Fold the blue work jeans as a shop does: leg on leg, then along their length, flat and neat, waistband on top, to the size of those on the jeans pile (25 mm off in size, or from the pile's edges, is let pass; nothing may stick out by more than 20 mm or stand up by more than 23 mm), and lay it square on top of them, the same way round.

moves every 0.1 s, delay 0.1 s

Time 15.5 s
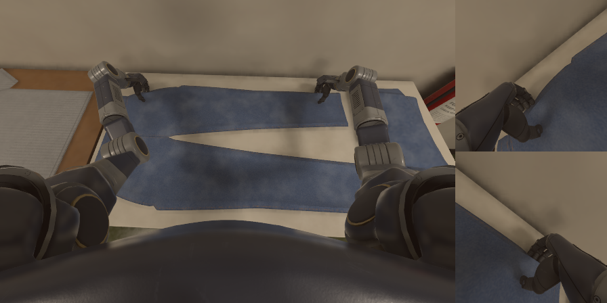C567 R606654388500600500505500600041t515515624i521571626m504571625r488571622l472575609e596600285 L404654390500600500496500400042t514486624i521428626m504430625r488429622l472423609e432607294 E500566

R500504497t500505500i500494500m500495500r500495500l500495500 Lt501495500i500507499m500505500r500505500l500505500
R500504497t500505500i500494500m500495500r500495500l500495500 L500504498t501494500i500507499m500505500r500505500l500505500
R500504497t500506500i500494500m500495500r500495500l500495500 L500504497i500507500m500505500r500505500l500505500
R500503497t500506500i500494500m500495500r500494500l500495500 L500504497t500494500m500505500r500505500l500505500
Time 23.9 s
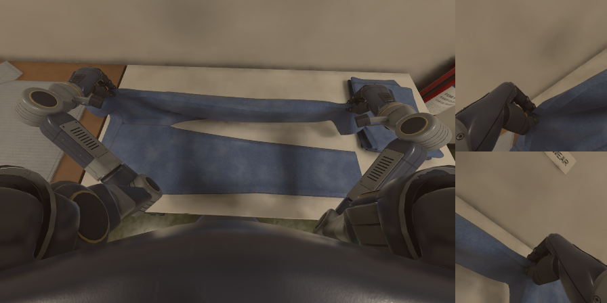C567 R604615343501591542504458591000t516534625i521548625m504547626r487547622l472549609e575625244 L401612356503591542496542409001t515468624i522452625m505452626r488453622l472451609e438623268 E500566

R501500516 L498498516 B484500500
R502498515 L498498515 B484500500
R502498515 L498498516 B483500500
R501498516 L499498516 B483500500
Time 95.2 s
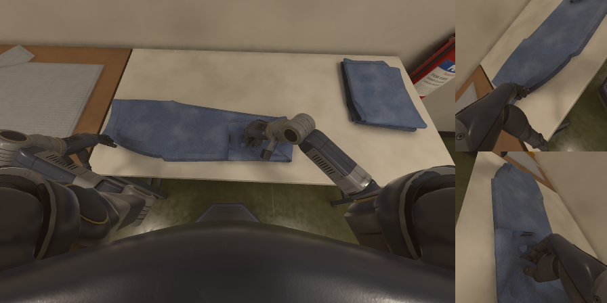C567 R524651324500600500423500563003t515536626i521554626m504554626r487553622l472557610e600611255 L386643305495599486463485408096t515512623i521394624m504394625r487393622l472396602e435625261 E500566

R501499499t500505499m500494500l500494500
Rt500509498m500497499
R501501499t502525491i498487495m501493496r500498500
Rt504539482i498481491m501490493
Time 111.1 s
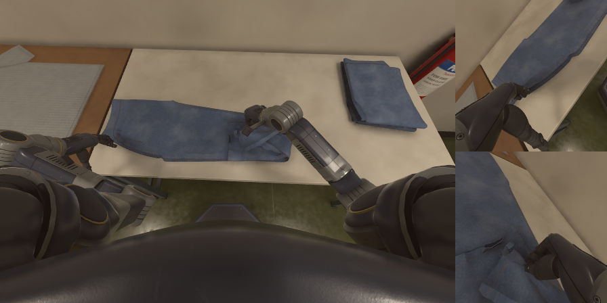C567 R524647340500600500454500589000t514540625i520553626m502550625r487547622l472549609e591616263 L386643305495599486463485408096t515512623i521394624m504394625r487393622l472396602e435625261 E500566

hold
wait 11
R500498500500501500500
R500496500500502500500
R499492501500502500500
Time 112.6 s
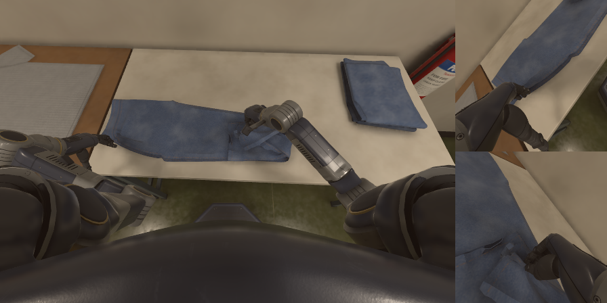C567 R524647340500600500455500590000t513541625i522552626m501550625r487547622l472549609e590616264 L386643305495599486463485408096t515512623i521394624m504394625r487393622l472396602e435625261 E500566

R499489501500503500500
R499488501500503500500
R499488501500503500500
R499488502500503500500
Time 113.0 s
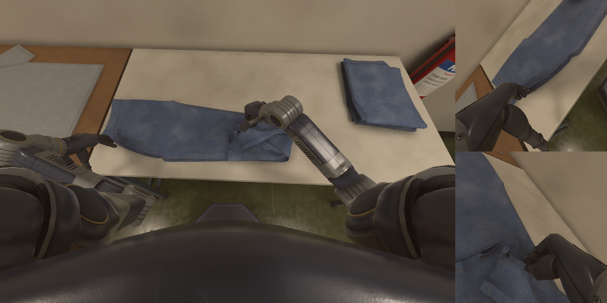C567 R523642341500600500459500591000t513541625i522552626m501550625r487547622l472549609e590615267 L386643305495599486463485408096t515512623i521394624m504394625r487393622l472396602e435625261 E500566

R499489502500503500500
R499491501500503500500
R500493500
hold
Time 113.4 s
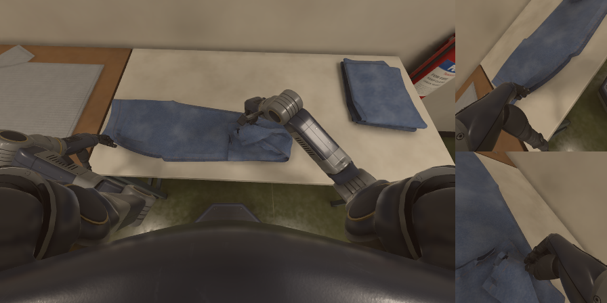C567 R523638342500600500463500593000t513541625i522552626m501550625r487547622l472549609e589614270 L386643305495599486463485408096t515512623i521394624m504394625r487393622l472396602e435625261 E500566

hold
hold
R500500499
hold
R500500499
R500500499
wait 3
R500499500500501500500
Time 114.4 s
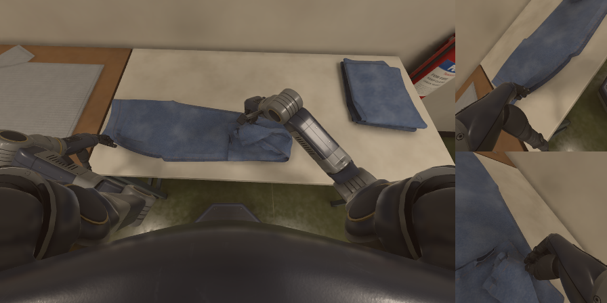C567 R523638342500600500463500593000t513541625i522552626m501551625r487547622l472549609e589614270 L386643305495599486463485408096t515512623i521394624m504394625r487393622l472396602e435625261 E500566

R500498502499502500500
R501496505498502500500
R501494507497503499500
R501493509497504499500
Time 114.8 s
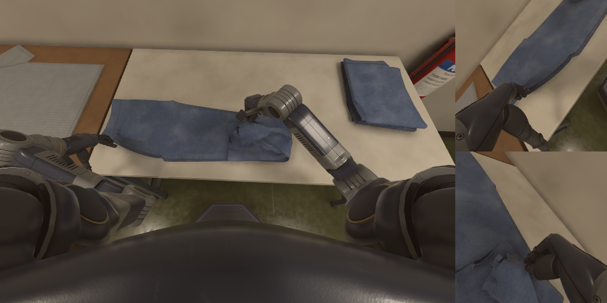C567 R523637343500600497465503594000t513541625i522552626m501551625r487547622l472549609e589613273 L386643305495599486463485408096t515512623i521394624m504394625r487393622l472396602e435625261 E500566

R500493510496504499500
R501493509496504499500
R501492509497504499500
R501492510497504499500
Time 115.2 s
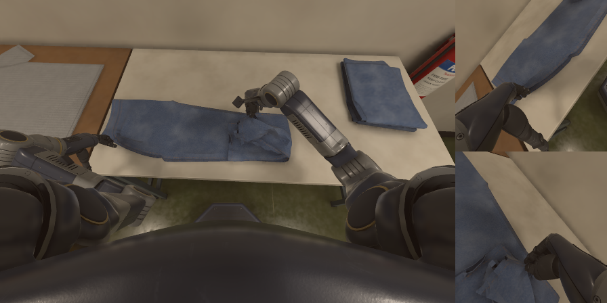C567 R523634348502600491471509595000t513541625i522552626m501551625r487547622l472549609e588609281 L386643305495599486463485408096t515512623i521394624m504394625r487393622l472396602e435625261 E500566

R500493509496505499500
R500494509496504499500
R501494508497503499500
R501495505498503499500e499491511
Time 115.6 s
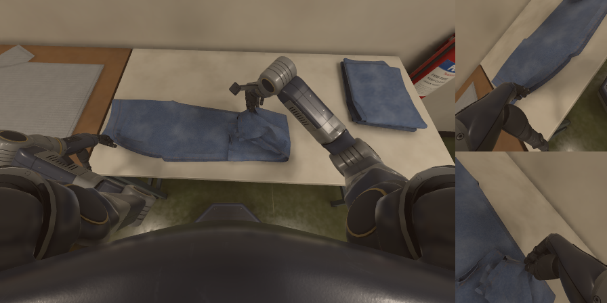C567 R523631352503599485478515596000t513541625i522552626m501551625r487547622l472549609e586605288 L386643305495599486463485408096t515512623i521394624m504394625r487393622l472396602e435625261 E500566

R500496503
hold
R501499499500500500500
R501499499
hold
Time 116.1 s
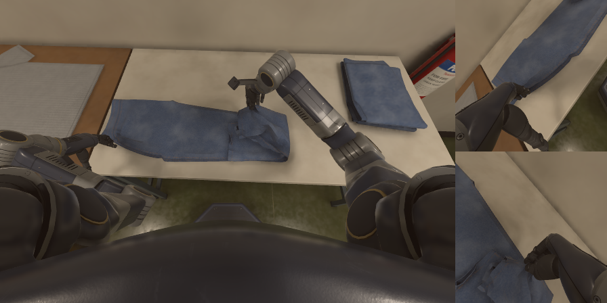C567 R523630353503599484480517597000t513541625i522552626m501551625r487547622l472549609e585603291 L386643305495599486463485408096t515512623i521394624m504394625r487393622l472396602e435625261 E500566

hold
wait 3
Le498500497
Le495501491
Le493501488
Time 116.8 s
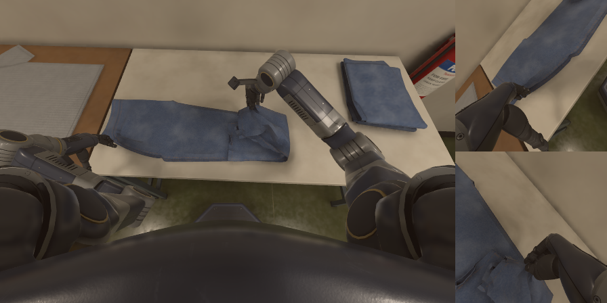C567 R523630353503599484480517597000t513541625i522552626m501551625r487547622l472549609e585603291 L386643305495599486463485408096t515512623i521394624m504394625r487393622l472396602e433625259 E500566

Le493501488
Le493500489
Le493500489
Le493500489
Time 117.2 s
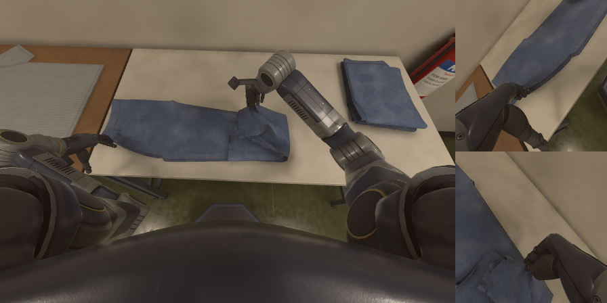C567 R523630353503599484480517597000t513541625i522552626m501551625r487547622l472549609e585603291 L386643305495599485463485408096t515512623i521394624m504394625r487393622l472396602e431625254 E500566

Le493499489
Le492499488
L501499499t500495501i500505501m500505500r500505500l500503502e493499489
L504498499501500500500t500489501i500512501m500512500r500512500l500509505e497500494
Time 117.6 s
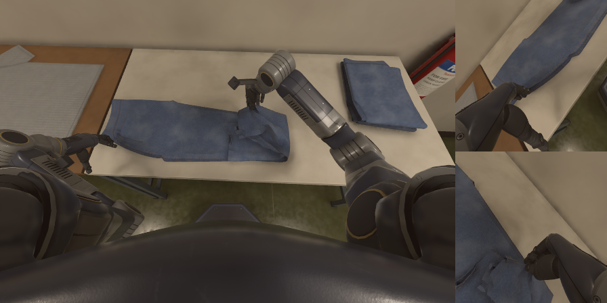C567 R523630353503599484480517597000t513541625i522552626m501551625r487547622l472549609e585602291 L386643305495599485463484408096t515512623i521394624m504394625r487394622l472396602e428625250 E500566

L507495500502501499500t500488501i500512501m500512500
L512492500503502498500t500487500i500512500m500512500r500511500l500509504
L517490500505502498500t500488500i500512500m500512500r500512500l501510503
L522487500506503497500t500487500i500512500m500512500r500512500l500509502
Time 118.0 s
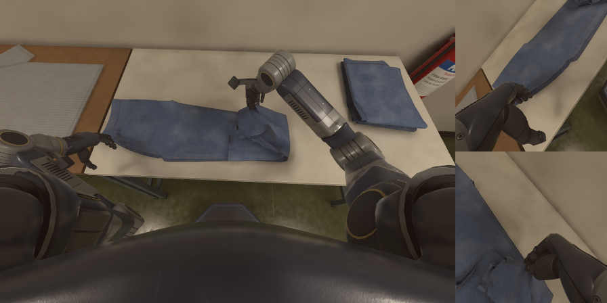C567 R523630353503599484480517597000t513541625i522552626m501551625r487547622l472549609e585602291 L391640306497599490461490409070t515496624i521411625m504410625r488409622l472408608e430626247 E500566

L527484500507503497500t500493500i500511500m500512500r500512500l500508501
L531483500508503496500t500495500i500505500m500505500r500505500l500506500
L533484500509504495500t500497500i500504500m500504500r500505500l500506500
L533486500509505495500t500496500m500502500r500502500
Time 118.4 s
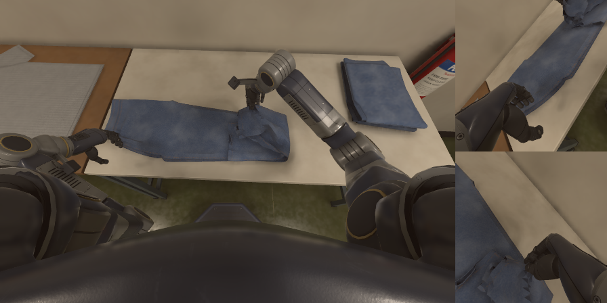C567 R523630353503599484480517597000t513541625i522552626m501551625r487547622l472549609e585602291 L404633307502600503455503411052t515487624i521421625m504420625r488420622l472418609e437627246 E500566

L534488500509504496500t500499500i500501500m500501500
L535492499509504496500t500493499i500505499m500503499
L535496498508504495500t499500500i500501500m500501500
L535499498507504495500t500494500i500503500m500502500
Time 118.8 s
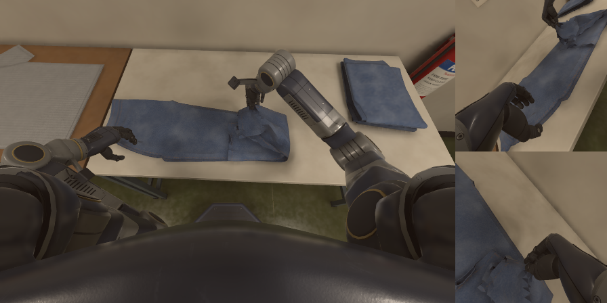C567 R523630353503599484480517597000t513541625i522552626m501551625r487547622l472549609e585602291 L418630307508599514451516414045t515483624i521424625m504423625r488421622l472420609e445628243 E500566

L535500498507503495500t500502500i500497500m500499500
L536500498507503495500t500501500i500498500
L536500498506503495500
L537500498506503495500
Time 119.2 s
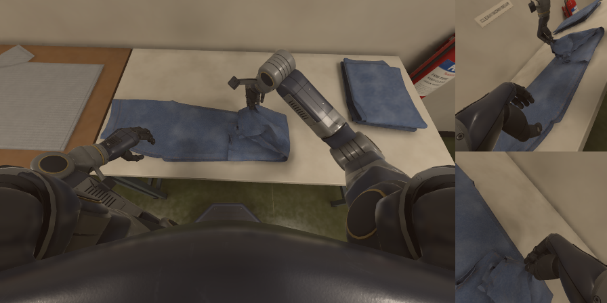C567 R523630353503599484480517597000t513541625i522552626m501551625r487547622l472549609e585602291 L434630307516596524448528419046t515483624i521423625m504422625r488421622l472420609e460627238 E500566

L537500498506503495500e538488487
L537500498506503495500e538485487
L537500498507503496500e536483485
L537500498507504496500e533481483
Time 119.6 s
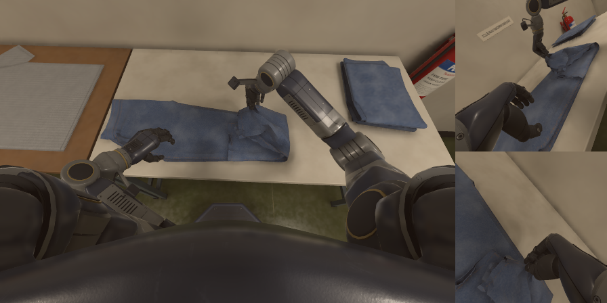C567 R523630353503599484480517597000t513541625i522552626m501551625r487547622l472549609e585602291 L453630307524591533447541426046t515484624i521422625m504422625r488421622l472420609e480620230 E500566

L536500497506503495500e531478485
L536501497506503495500e532476488
L536501498507503495500e534473494
L535500499507503495500e532472497
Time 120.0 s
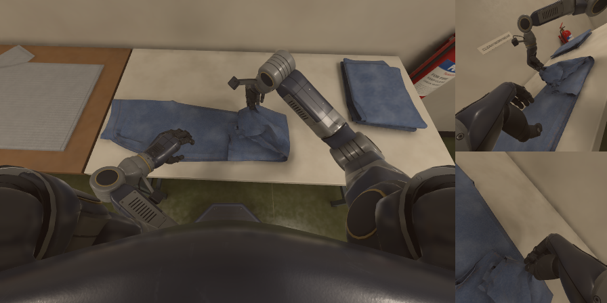C567 R523630353503599484480517597000t513541625i522552626m501551625r487547622l472549609e585602291 L467630307531587539447550432046t515484624i521422625m504422625r488421622l472420609e491612226 E500566

L534500499506503496500e528472497
L534502500504502497500e526471497
L533505502503501497500e523471498
L533508506503500497500e519473500
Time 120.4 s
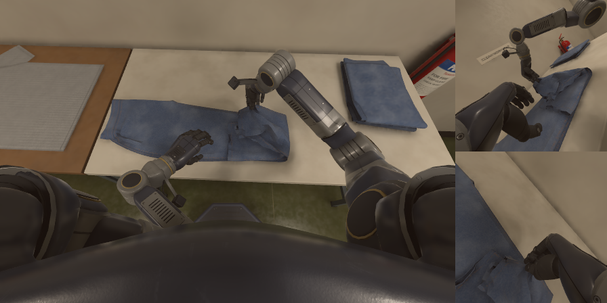C567 R523630353503599484480517597000t513541625i522552626m501551625r487547622l472549609e585602291 L483631308537581544448558438046t515484624i521422625m504422625r488421622l472420609e504599224 E500566

L532510510503500498500e513480499
R499500499 L530512511503500498500e508487498
L526512510502500498500e505492499
L521509508e502495500
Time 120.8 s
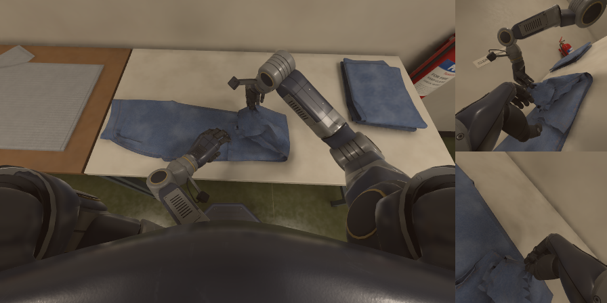C567 R523630353503599484480517597000t513541625i522552626m501551625r487547622l472549609e585602291 L497636312540578548450562440046t515484624i521422625m504422625r488421622l472420609e511590224 E500566

L516507506501500499500e502497500
L511505504502500499500e501498501
L506503502
L502501500
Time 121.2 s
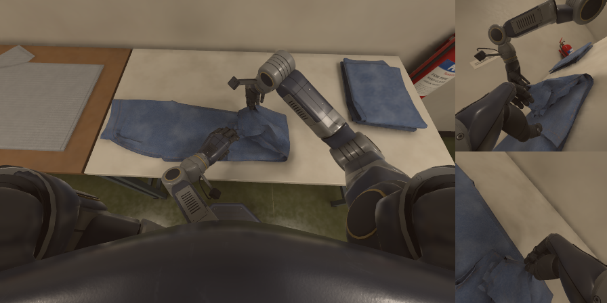C567 R523630353503599484480516597000t513541625i522552626m501551625r487547622l472549609e585603291 L504639315541577549450564442046t515484624i521422625m504422625r488421622l472420609e512588224 E500566

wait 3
Lt500499500r500501500l500502500
Lt500496500i500505500m500504500r500505500l500505500
L500500499500499500500l500504500
Li500504500m500504500
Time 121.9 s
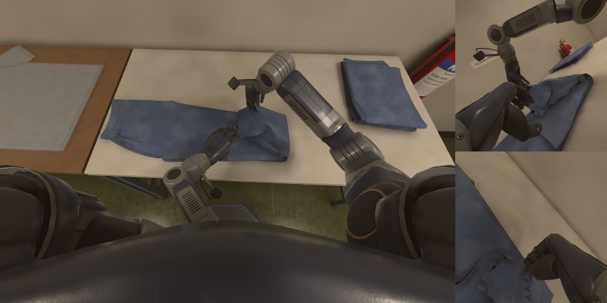C567 R523630353503599484480517597000t513541625i522552626m501551625r487547622l472549609e585603291 L505639316541577549451564441041t515481624i521426625m504425625r488425622l472424609e512587223 E500566

L501499499499498500500t500492499i500503500m500501500
L501500500499497500500t500499500i501500500m500501500e506491503
L501500500499498500500t500494499i500504499m500502500e508490506
L502500500499497501500t500503500i500499500m500501500e506490504
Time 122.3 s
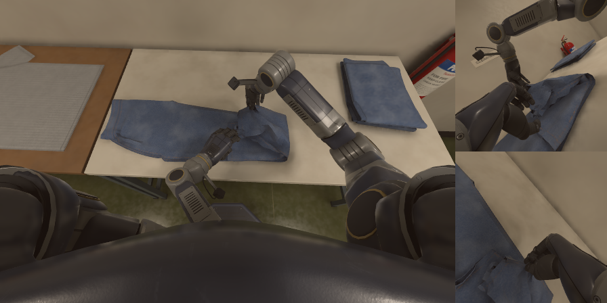C567 R523630353503599484480517597000t513541625i522552626m501551625r487547622l472549609e585603291 L505639316539577550452563439035t515477624i521428625m504426625r488426622l472424609e513585224 E500566

L502500501499497501500e505490501
L502500500499497501500t500504501
L502500500499497500500
L502501501499497500500
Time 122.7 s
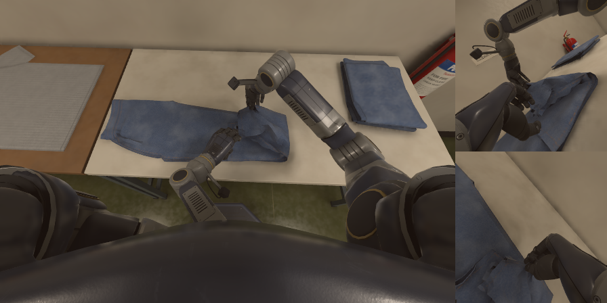C567 R523630353503599484480517597000t513541625i522552626m501551625r487547622l472549609e585603291 L506639316536579550454562436037t515479624i521427625m504427625r488426622l472424609e515581225 E500566

L501501501499497501500e501496497
L501500500
hold
hold
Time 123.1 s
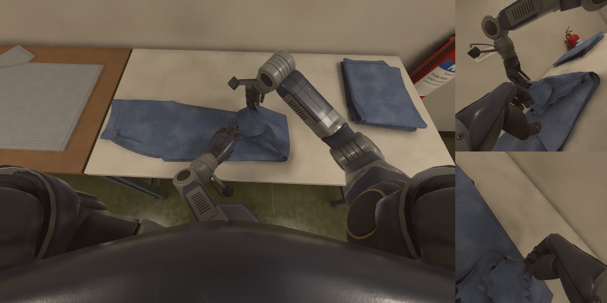C567 R523630353503599484480517597000t513541625i522552626m501551625r487547622l472549609e585603291 L507640317534580550456560434037t515480624i521427625m504427625r488426622l472424609e516579223 E500566

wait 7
L500500500
L500501501
L501502502499500500500
L503503503498501501500
L504503504e499504501
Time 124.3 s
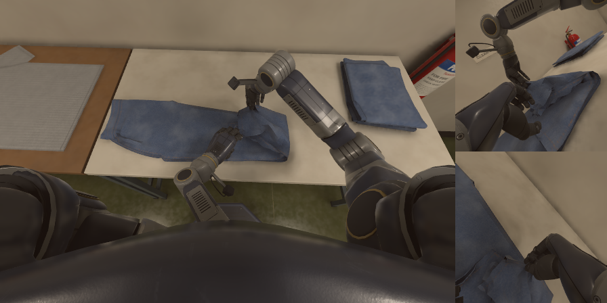C567 R523630353503599484480517597000t513541625i522552626m501551625r487547622l472549609e585603291 L508640318534580549456560433037t515480624i521427625m504427625r488426622l472424609e516579224 E500566

L504504506498501502500e497507499
L505505506498501502500e497507499
L505505507498500502500e497507500
L505505508498501502500e497508501
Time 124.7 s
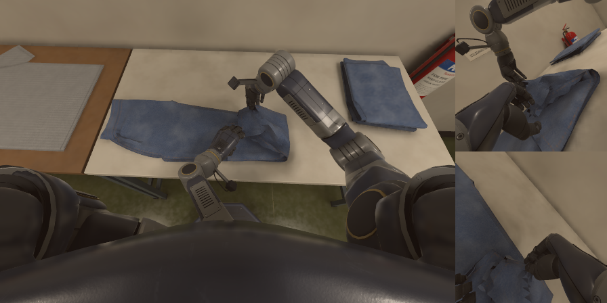C567 R523630353503599484480517597000t513541625i522552626m501551625r487547622l472549609e585603291 L510643321532583546453556432037t515480624i521427625m504427625r488426622l472424609e515582224 E500566

L505505507498501502500e497508502
L504506507e496509502
L504506508e495511502
L504506508e494511502
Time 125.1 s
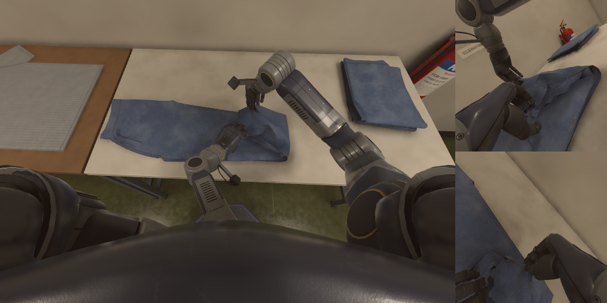C567 R523630353503599484480517597000t513541625i522552626m501551625r487547622l472549609e585602291 L513646324531585543451553431037t515480624i521427625m504427625r488426622l472424609e513586225 E500566

L504506508e494511502
L504504508e495511502
L504502508e495510502
L504501508e495509503
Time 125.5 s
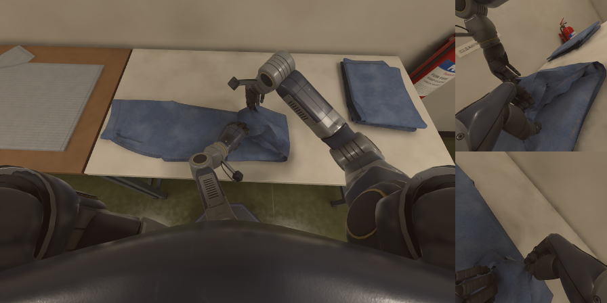C567 R523630353503599484480517597000t513541625i522552626m501551625r487547622l472549609e585603291 L515648328531585544451553431037t515480624i521427625m504427625r488426622l472424609e511590225 E500566

L504500508e496508503
L503499507t500499500e495508502
L502500505e495508501
L502500503500500499500e495508500
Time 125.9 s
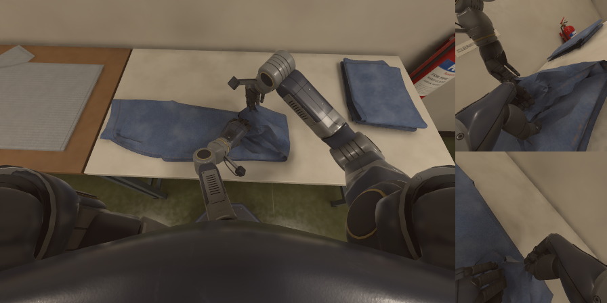C567 R523630353503599484480517597000t513541625i522552626m501551625r487547622l472549609e585603291 L517648332530585544451553431038t515480624i521427625m504427625r488426622l472424609e509593226 E500566

L501499502e494508499
L500499501500500500500
hold
hold
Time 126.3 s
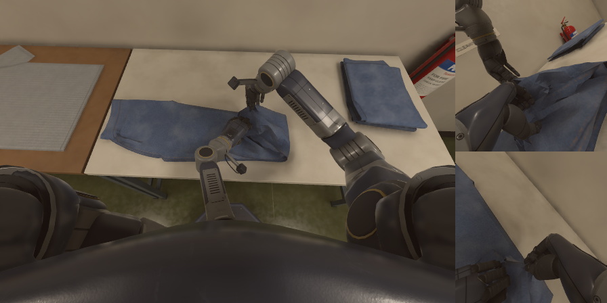C567 R523630353503599484480516597000t513541625i522552626m501551625r487547622l472549609e585603291 L517648333531585543451553431037t515480625i521427625m504427625r488426622l472424609e507596225 E500566

hold
Le503497502
Le509491507
Le513486511
L499499498e510488509
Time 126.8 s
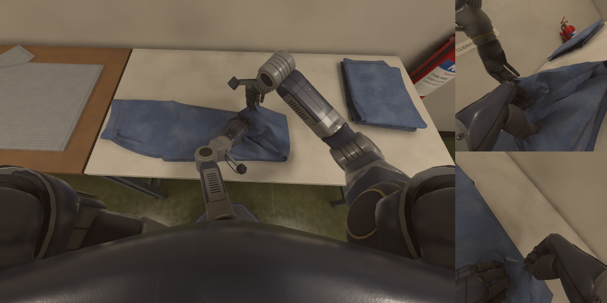C567 R523630353503599484480517597000t513541625i522552626m501551625r487547622l472549609e585603291 L517648333531585543451553431037t515479625i521427625m504427625r488426622l472424609e509594227 E500566

R500498499 L498499496e502496501
R500497499 L496500494e496503495
R501495498499500500500 L495499491
R502494498 L493499489
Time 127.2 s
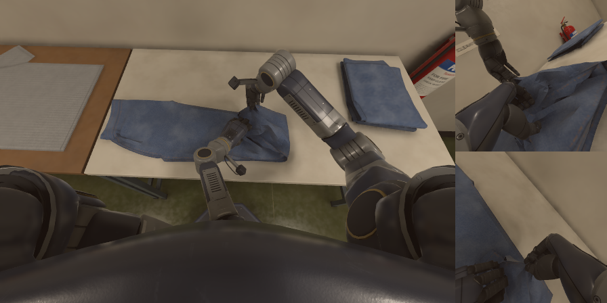C567 R523630353503599484480517597000t513541625i522552626m501551625r487547622l472549609e585602291 L517649332531585543451553431037t515479624i521427625m504427625r488426622l472424609e510592227 E500566

R504493499 L493500488
R505492499500500499500 L494500489
R505492498 L495499490e503495497
R505491497 L496498491500501500500e506492501
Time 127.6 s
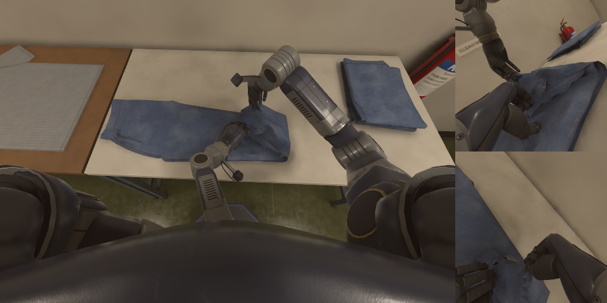C567 R525627353503598483480518596000t513541625i522552626m501551625r487547622l472549609e586601292 L514649327531585543451553431037t515479624i521427625m504427625r488426622l472424609e509592223 E500566

R505491497 L496497493500502500500e505493503
R505491498 L497495494500503500500e504495503
R505492498 L497493494500502500500e502497502
R505493497 L497492496500502500500
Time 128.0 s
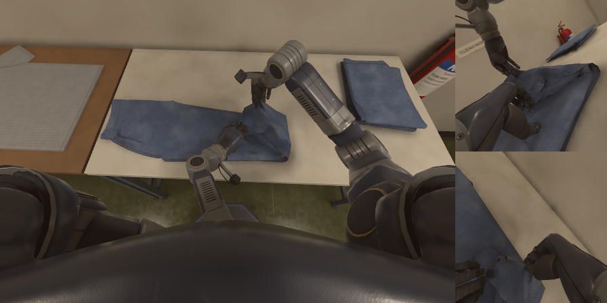C567 R527624352504598483480517596000t513541625i522552626m501551625r487547622l472549609e587600292 L513647324532585543449553432037t515479624i521427625m504427625r488426622l472424609e511589224 E500566

R504494498 L499493497
R502496499 L498496498500501500500
hold
hold
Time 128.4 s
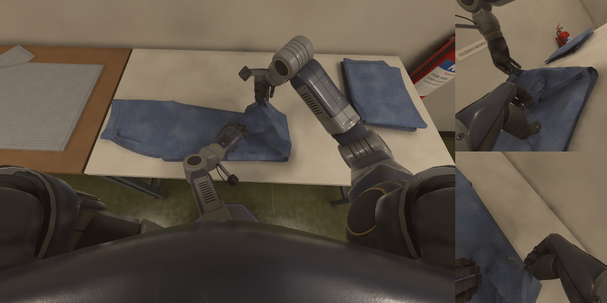C567 R530621352504598483480518596000t513541625i522552626m501551625r487547622l472549609e588600291 L513645323533585542448553433037t515479624i521427625m504427625r488426622l472424609e511588223 E500566

hold
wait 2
R498499498
hold
hold
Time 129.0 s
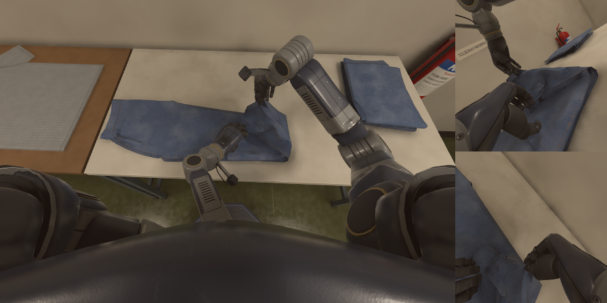C567 R529621352504598483480518596000t513541625i522552626m501551625r487547622l472549609e588600291 L512645323533585542448553433037t515479624i521427625m504427625r488426622l472424609e511588223 E500566

hold
R499498499 L500500501501500499500t500499500i500501500m500501500r500504500l500505500
R500497499 L500500503502501498500t501490499i500504500m500502500
R501495498 L499501505504501497500t500497500i500503500l500503500
R501495497 L499501507506501495500t500491498i500504499m500502500l500501500e489518501
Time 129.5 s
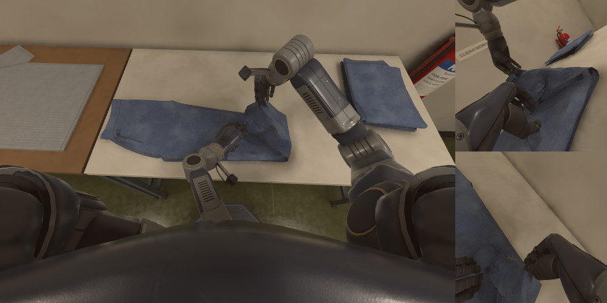C567 R530621352504598483480518596000t513541625i522552626m501551625r487547622l472549609e588600291 L513645324535583543448556435031t516475624i521429625m504429625r488430622l472428609e511589224 E500566

R501495497 L500502508507501494500t501481495i500510498m500506499e486521501
R501495497 L500502509508501494500t500498500i500501500m499500500e485521502
R501496497 L501502509507502494500t500495499i500504500m500502500e487518505
R501497498 L502502509506502495500t499513503i500495502m500499501e491514507
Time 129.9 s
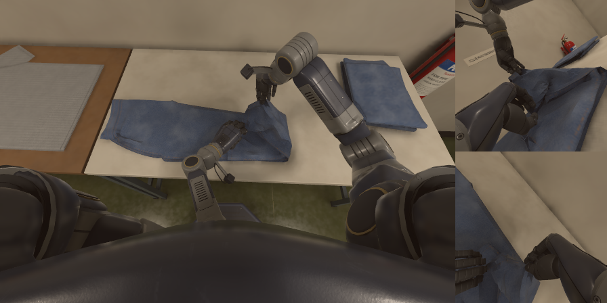C567 R531619351504598483480517596000t513541625i522552626m501551625r487547622l472549609e589599291 L514646329543574552453567443018t516466623i521434625m504431625r488430622l472429609e504600225 E500566

R501497498 L503501509504501497500i500497501
L503501508
R500498499 L503501507
R500498499 L503501506
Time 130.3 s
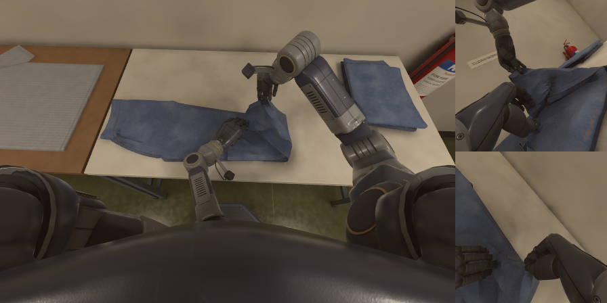C567 R531618350504598483480518596000t513541625i522552626m501551625r487547622l472549609e589599291 L515646333546571554454571446028t515474624i521432626m504431625r488430622l472429609e503602227 E500566

L503500504
L502500502
hold
hold
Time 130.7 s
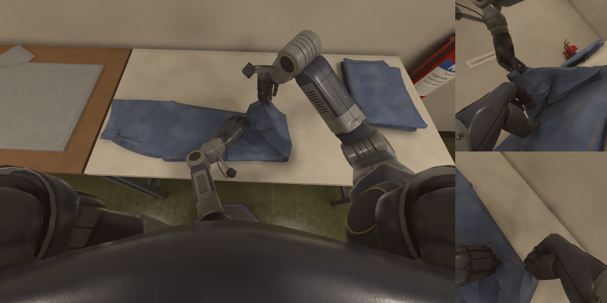C567 R531618350504598483480518596000t513541625i522552626m501551625r487547622l472549609e590599291 L517647335546571554454570446028t515475624i521431626m504431625r488430622l472429609e503603229 E500566

hold
hold
hold
L499499499
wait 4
L500499501
L501499503
L503499504
L504499505501499499500
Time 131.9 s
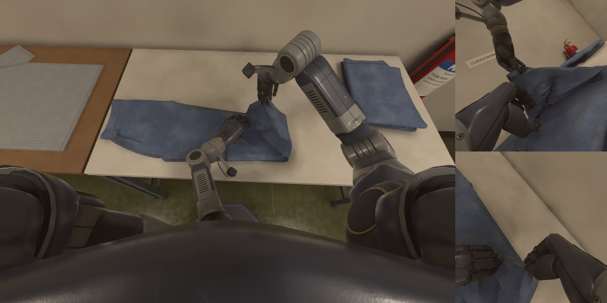C567 R531618350504598483480518596000t513541625i522552626m501551625r487547622l472549609e590599291 L517646336546571554454570446028t515475624i521431626m504431625r488430622l472429609e503603230 E500566

L503499505
R499499498 L502499503500500500500
L501499501
hold
